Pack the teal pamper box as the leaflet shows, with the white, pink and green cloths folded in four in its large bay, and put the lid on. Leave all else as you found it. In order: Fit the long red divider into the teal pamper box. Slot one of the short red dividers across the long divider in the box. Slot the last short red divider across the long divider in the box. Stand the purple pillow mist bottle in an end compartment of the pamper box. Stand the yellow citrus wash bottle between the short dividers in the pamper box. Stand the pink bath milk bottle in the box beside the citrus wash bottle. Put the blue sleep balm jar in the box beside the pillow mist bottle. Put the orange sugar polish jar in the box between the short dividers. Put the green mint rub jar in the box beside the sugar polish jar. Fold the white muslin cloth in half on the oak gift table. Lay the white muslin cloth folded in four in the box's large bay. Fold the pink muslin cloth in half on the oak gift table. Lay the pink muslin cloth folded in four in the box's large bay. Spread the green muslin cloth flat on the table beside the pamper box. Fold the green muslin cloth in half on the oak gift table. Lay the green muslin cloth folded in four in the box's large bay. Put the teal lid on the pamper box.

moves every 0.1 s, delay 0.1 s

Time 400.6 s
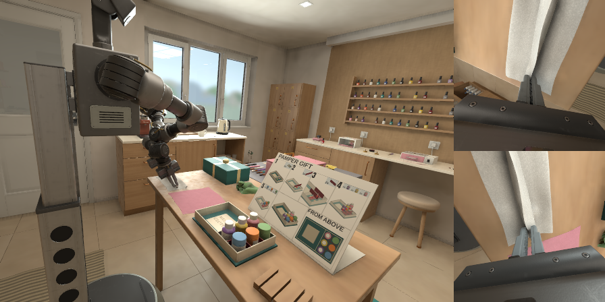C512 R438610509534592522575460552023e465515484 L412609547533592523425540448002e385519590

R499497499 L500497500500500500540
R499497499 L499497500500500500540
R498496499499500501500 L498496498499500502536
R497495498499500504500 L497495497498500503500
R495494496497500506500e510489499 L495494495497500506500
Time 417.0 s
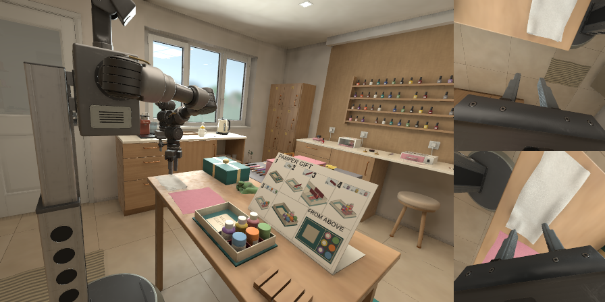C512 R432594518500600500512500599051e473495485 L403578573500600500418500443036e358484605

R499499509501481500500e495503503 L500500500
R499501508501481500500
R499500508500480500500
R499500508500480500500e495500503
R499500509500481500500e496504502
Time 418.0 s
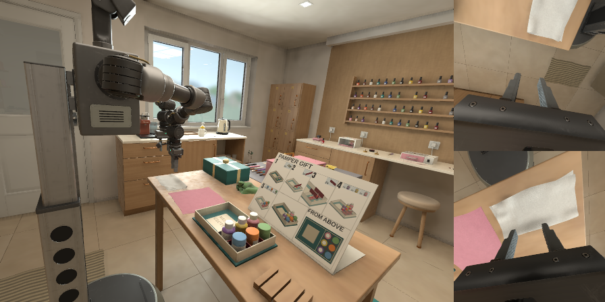C512 R431593527500600500449500586051e468496488 L403578573500600500418500443036e358484605

R500500503501494500500
hold
R501499500500499500500
hold
hold
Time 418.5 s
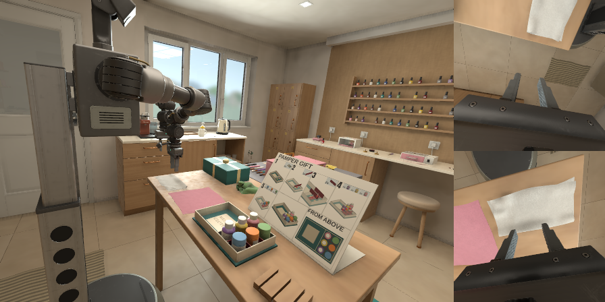C512 R431593528500600500443500582051e468497488 L403578573500600500418500443036e358485605

hold
R500503499 L500502500
R500509499e500509500 L500509499e500508500
R499517500e500518500 L500517499e500516500
R499523500e500524500 L500524500e499523500
R500523501e500524500 L500523501e499523500
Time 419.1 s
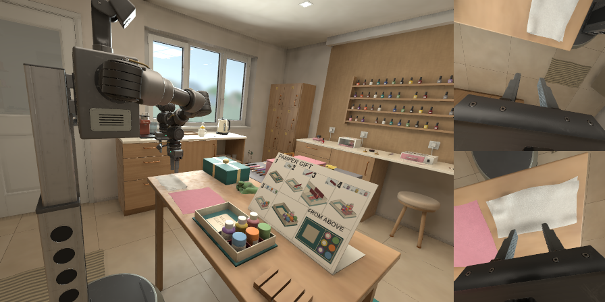C512 R431598527500600500443500582051e467503488 L403583573500600500418500443036e358490605

R501519500e500519500 L500519500e499519500
R500511500e500511500 L500511499
R500503499
hold
hold
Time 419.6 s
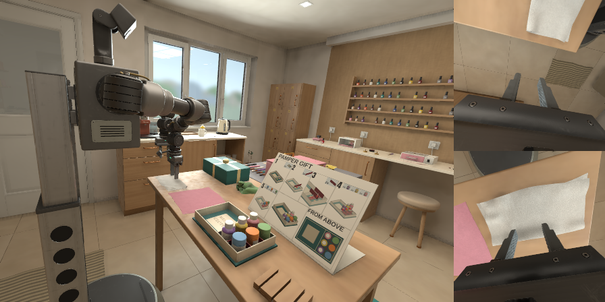C512 R431605528500600500443500582051e468508488 L403590573500600500418500443036e358496605

L500500500
hold
R499501500
R498503500
R495505501500500500497
R493508502
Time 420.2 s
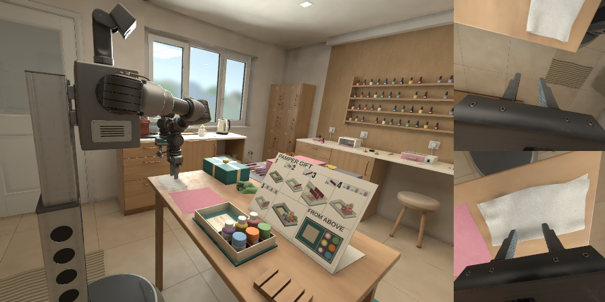C512 R430605528500600500443500582051e467509488 L403590573500600500418500443036e358496605

R491510503
R491512503e491513502
R493512502e493516500
R496510501e496513499
R499508500e498509499
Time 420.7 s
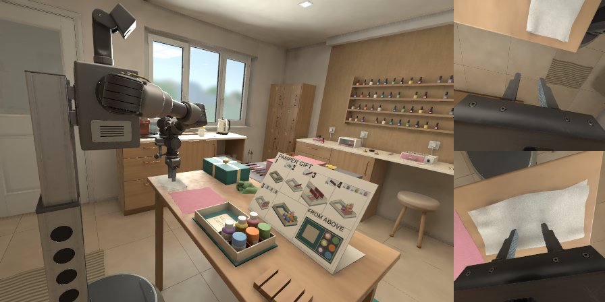C512 R427611529500600500443500582048e463515489 L403590573500600500418500443036e358495605

R500506500e499507499
R500505500
R500504500
R500503500
R500503500500501500497
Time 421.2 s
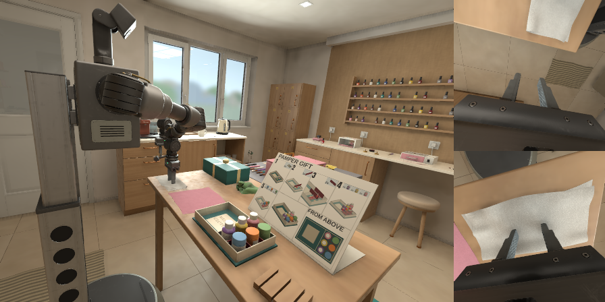C512 R427613529500600500443500582048e463517489 L403590573500600500418500443036e358496605

hold
hold
hold
hold
hold
R500503499500500500497
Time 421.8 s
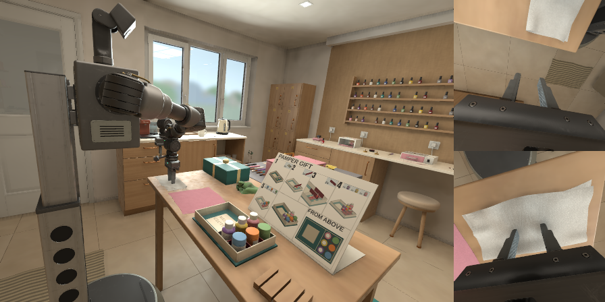C512 R427613529500600500443500582045e462517489 L403590573500600500418500443036e358496605

hold
R500503499500500500497
hold
R500503500500500500497
hold
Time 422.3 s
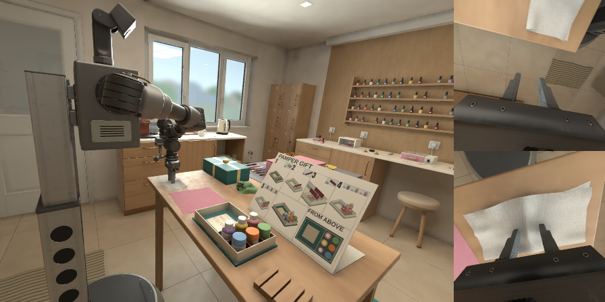C512 R427613529500600500443500582037e462517489 L403590573500600500418500443036e358496605

R500503499500500500495
hold
hold
hold
R500503499500500500496
hold
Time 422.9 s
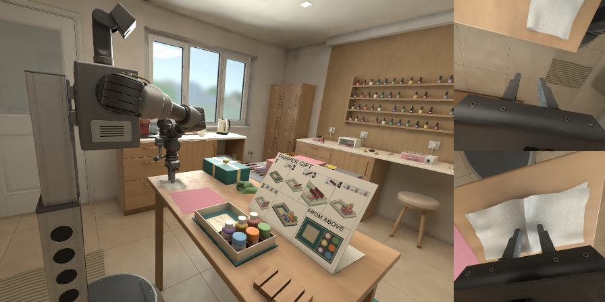C512 R427613529500600500443500582029e463517489 L403590573500600500418500443036e358496605

R500503500500500500497
hold
R500503500500500500497
hold
R500503499500500500496
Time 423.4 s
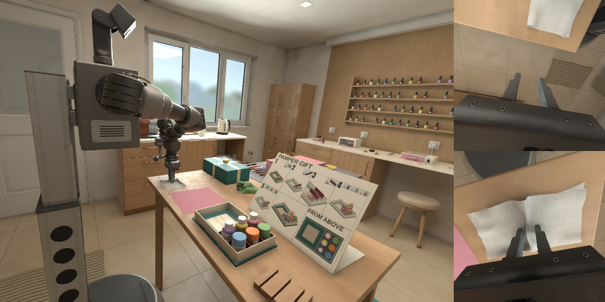C512 R427613529500600500443500582023e462517489 L403590573500600500418500443036e358496605

hold
R500503500500500500497
hold
R500503499500500500497
hold
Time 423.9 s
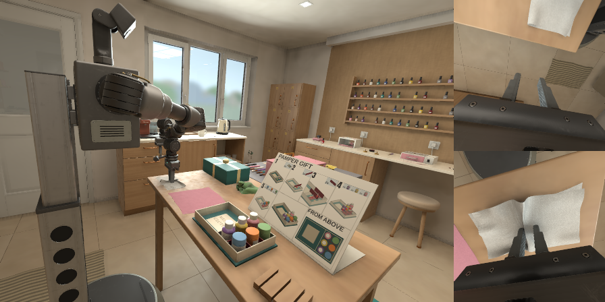C512 R426613529500600501443500582015e462517489 L403590573500600500418500443036e358496605

R500503499499500500494
hold
R501503499500500500496
hold
hold
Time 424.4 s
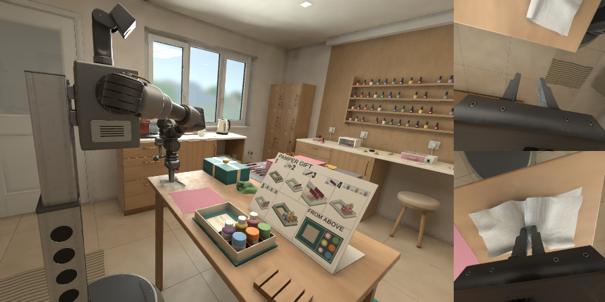C512 R426613529500600501443500582009e463517489 L403590573500600500418500443036e358496605

hold
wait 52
R501501499
R501499499
R501494500
R500489500
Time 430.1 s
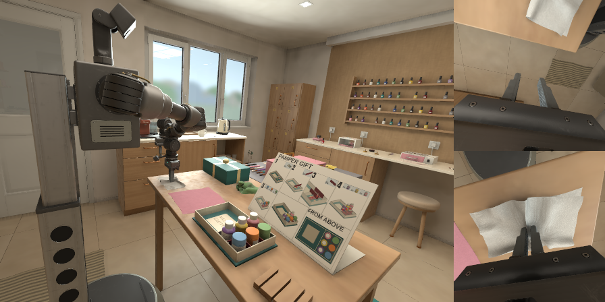C512 R427612529500600501443500582006e463516489 L403590573500600500418500443036e358496605

R500482500
R500477499500500500495
R500475499
R501475499
R502475498
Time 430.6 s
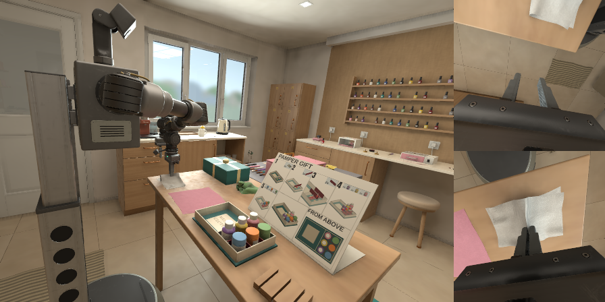C512 R426601529500600501443500582003e465509489 L403590573500600500418500443036e358496605

R503475497e506478500
R505476494e507474500
R506476493e508473499
R508478491e510474496 Le500500501
R509480491e510474495 Le500500501
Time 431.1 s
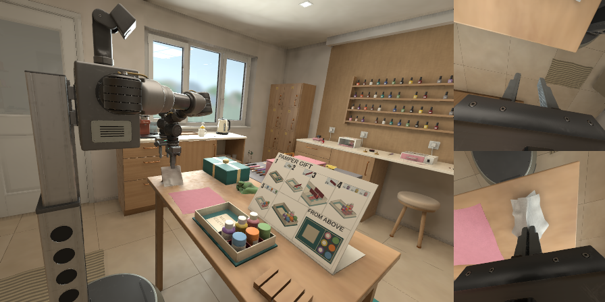C512 R429589526500600501443500582003e470497488 L403590573500600500418500443036e358496605

R511483489499501500500e513479493
R514486487499503500500e516486490
R516489486500506500500
R518492485500507500500
R520494484500507500500e519488486
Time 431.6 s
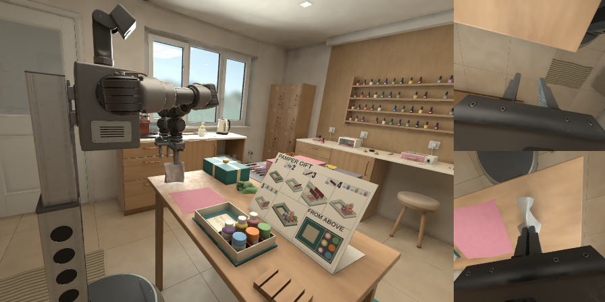C512 R436582520500600500449500586003e477490482 L403590573500600500418500443036e358496605

R520496484500507500500e516485487
R520496484500507500500e518486485
R519495484499507500500
R519495484499507501500
R519495485500506500500
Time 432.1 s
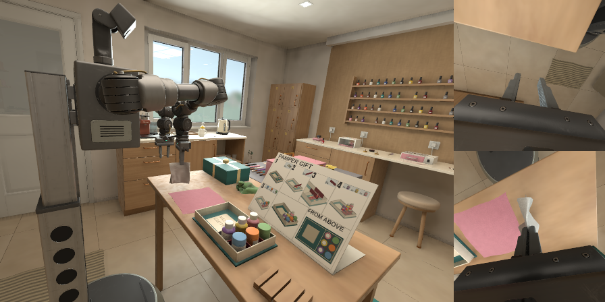C512 R445580512500600500460500591003e486485475 L403590573500600500418500443036e358496605

R517496486500506500500
R513497489500504500500
R509498493500503500500
R505499496500502500500
R503499498
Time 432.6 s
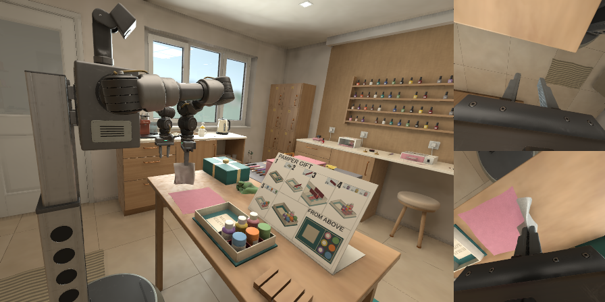C512 R451579507500600500466500594003e491484469 L403590573500600500418500443036e358496605

R501500499
hold
hold
hold
hold
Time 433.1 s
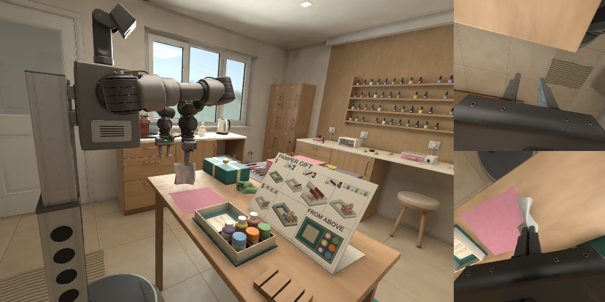C512 R452579507500600500466500594003e492484469 L403590573500600500418500443036e358496605

hold
hold
hold
hold
R502499498500501500500
R505499497500503500500
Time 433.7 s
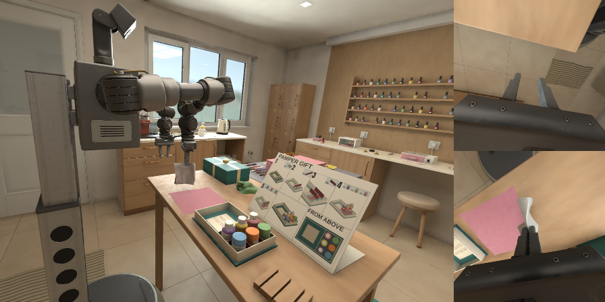C512 R452579507500600500467500594003e492484469 L403590573500600500418500443036e358496605

R510500495500505500500
R514500492500507500500
R519500489500509500500
R523500487500511500500
R525500485500513500500
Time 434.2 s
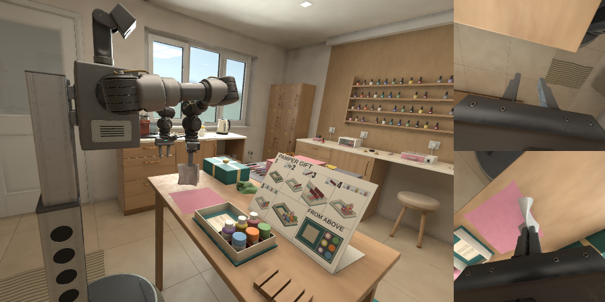C512 R459579503500600500479500598003e497484462 L403590573500600500418500443036e358496605

R527499485500514500500
R528499485500514500500
R527500485500513500500e515497476
R527500484500514500500
R527499485500514500500
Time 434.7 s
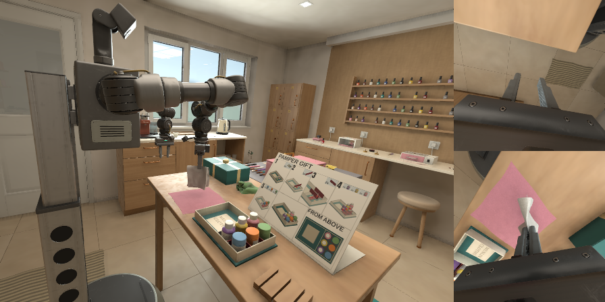C512 R473578495500600500503500600003e505484450 L403590573500600500418500443036e358496605

R527499485500514500500
R528500485500513499500
R528500484500513499500
R527500485500514500500
R528499485500514500500
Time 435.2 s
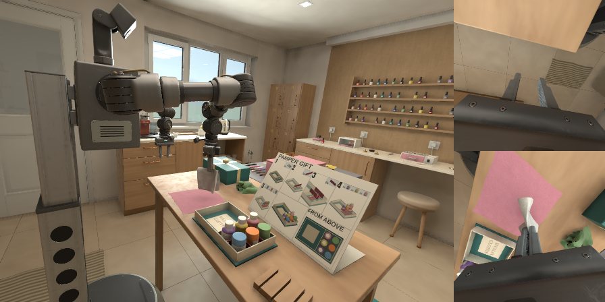C512 R487578487500600500526500597003e511484438 L403590573500600500418500443036e358496605

R527500485500514500500
R528500484500514500500
R528500484500514500500
R528499485500513500500e505497479
R527499485500514500500
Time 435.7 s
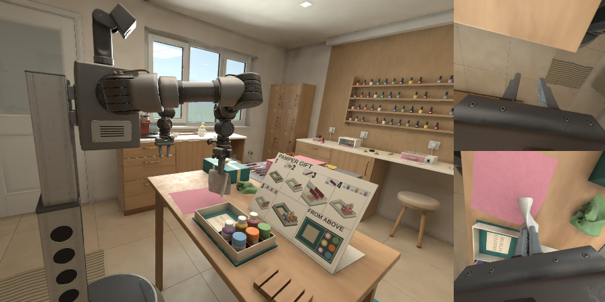C512 R500578479500600500548500588003e515485426 L403590573500600500418500443036e358496605

R527499485500514500500
R527500484500514500500
R526501483500513500500
R525503482500512499500
R523504480500510499500
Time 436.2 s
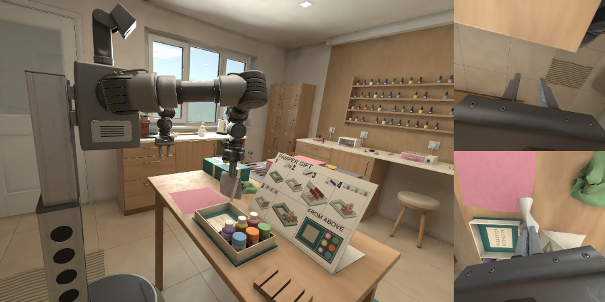C512 R513578471500600500567500575003e516485415 L403590573500600500418500443036e358496605

R521506478500508500500
R519507477500507500500
R519507476500507500500
R518507476500508500500e501503479
R518507476500508500500e500501481
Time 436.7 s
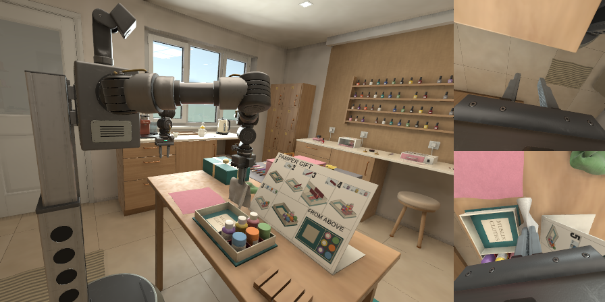C512 R523582460500600500576500565003e517488404 L403590573500600500418500443036e358496605

R516507476500507500500
R513507477500507500500
R505507478500505499500
R496507479501503498500
R486506481502501497500
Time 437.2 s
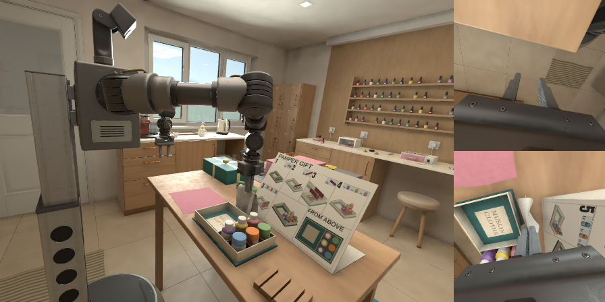C512 R527586448501600501582499557003e517490394 L403590573500600500418500443036e358496605

R480505482502501497500
R477506483503500496500
R477508484503500496500
R478511485504500495500
R481512486505500494500
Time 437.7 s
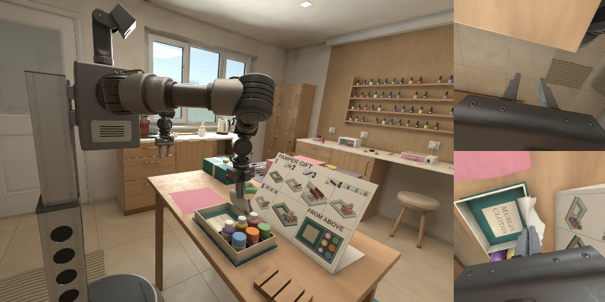C512 R517589440508599506582490557003e515493382 L403590573500600500418500443036e358496605

R484511488505500494500
R487509491504500495500
R491506494503500496500
R494504497502500497500e500501495
R497502498
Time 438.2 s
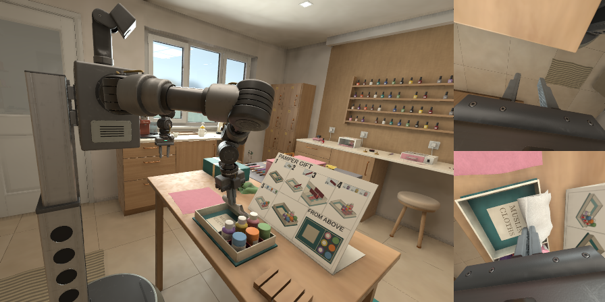C512 R511593436517598512580479556003e513497375 L403590573500600500418500443036e358496605

hold
hold
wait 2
R499501499
R498502498501500498500
R496505497502500497500
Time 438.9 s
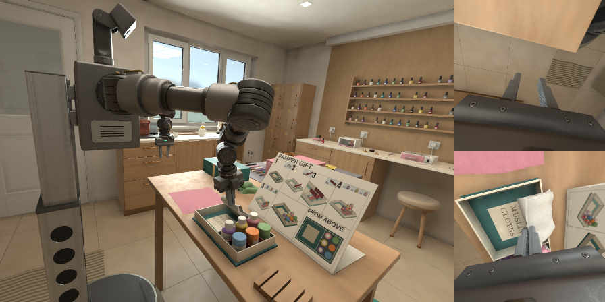C512 R510594436518598512580478556003e513497375 L403590573500600500418500443036e358496605

R494507495503500496500
R491510493504500495500
R490511492505500494500
R490512492505500494500
R490512492505500494500
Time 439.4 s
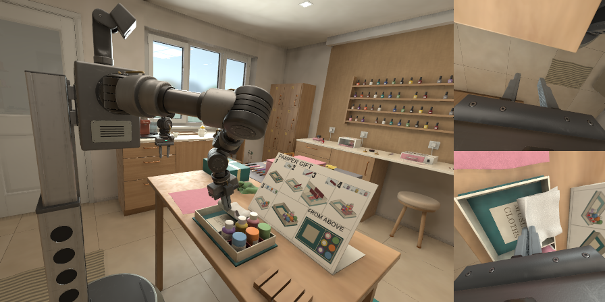C512 R506599432527595519578468554003e510503369 L403590573500600500418500443036e358496605

R489512492505500494500
R489512492505500493500
R489511492505500493500
R489511493505500493500
R488511494506500493500
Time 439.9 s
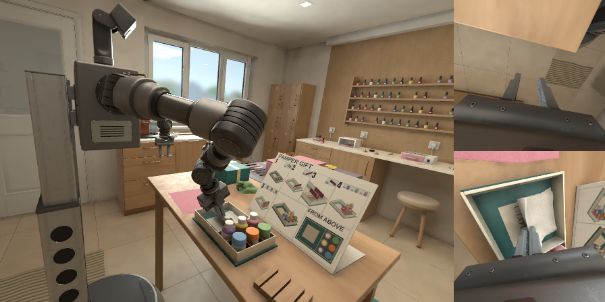C512 R501605429537589526573455551003e504511359 L403590573500600500418500443036e358496605

R488510494506500493500
R489508495506500494500
R493505494505500494500
R496504494503500495500
R498502495502500496500
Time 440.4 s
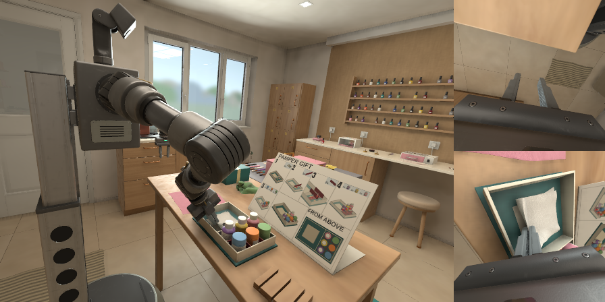C512 R496609426546583532568444547003e494521348 L403590573500600500418500443036e358496605

R499502498
hold
hold
hold
R501500502500500500510 L503500497
R502498503500500500517 L506500492500499500500
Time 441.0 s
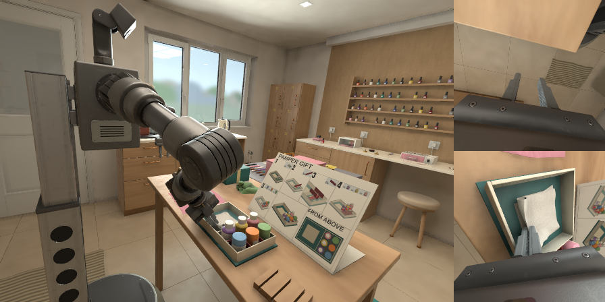C512 R496609425548582533567442546003e492523347 L403590573500600500418500443036e358496605

R503498503 L512499485
R504498503 L517499479
R503498502 L523499473e538498493
L527499467500499500500e546498489
R498495499 L530499464e551496486
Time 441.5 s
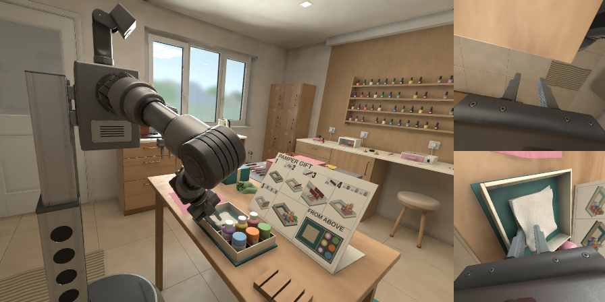C512 R498608426548582532567442546020e493522347 L410589564500600500418500443036e374496601

R495492497 L530499463500499500500e553490481
R493487495 L530499464500499500500e550490479
R491485495500500501500 L529499464500499499500e546496476
R493487498499499502500e497495494 L529499464499499499500e542501476
R495489500498499504504e508479502 L528498466
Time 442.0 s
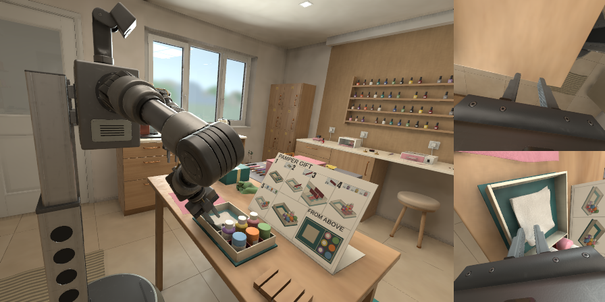C512 R495603424547582532568443547020e491519344 L425589545500600500419500441036e398494590

R496490503498499506500e517472513 L524499472500499500500
R499489499496500506500e523470520 L518500478
R498489498495500506500e524474527 L515500482500499500500
R500487496494501506503e527475533 L515500482
R501485498493500509500e529469542 L520499476
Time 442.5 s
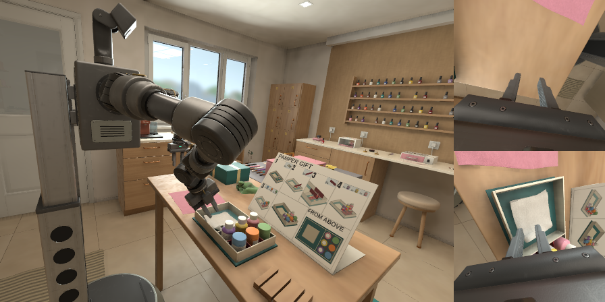C512 R493597425539587529572451550027e501506353 L435589533500600500420500440036e411494580

R505484499491500511503e527466544 L526499469500499500500
R509485500489500513500e520469536 L529499464
R510486502488500513500e514478528 L530499463500499500500
R509487504488499513500 L529499463499499499500
R508487505489499513505 L528499465
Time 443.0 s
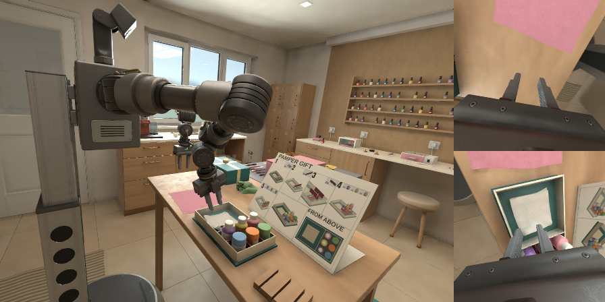C512 R496590425521597515579474556030e510494368 L448588517500600500421500439036e425495564

R508487506490499513500 L524499470500499500500
R508487506491499512500 L521499475500499500500
R506490505493499509500 L515499482
R504493503496499506500 L509500488
R501496502 L504500495
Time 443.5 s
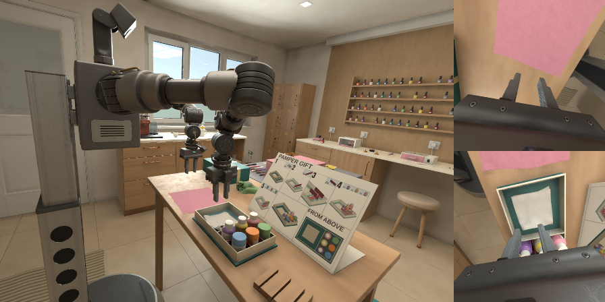C512 R500584428502600501580498559035e512487375 L458588504500600500422500437036e431496552

R500498501499500501500
hold
hold
R499501503 L500501500
R497502506 L500503499
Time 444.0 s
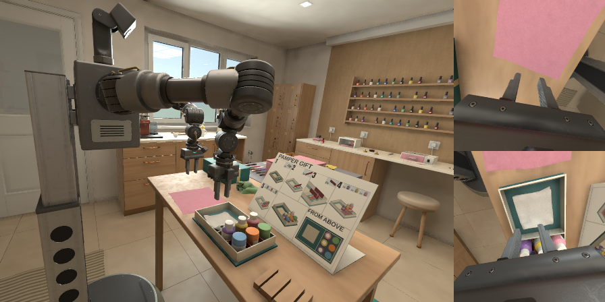C512 R500583428500600500580500560035e512487376 L459588503500600500422500437036e432496552

R493502511500501500500 L500505499500501500500
R490503516500502500500 L500508499500502500500
R487504523500503500500 L500511499500503500500
R486505528500503500500 L500513499500504500500
R484505531500503500500e506500545 L501514499500504500500
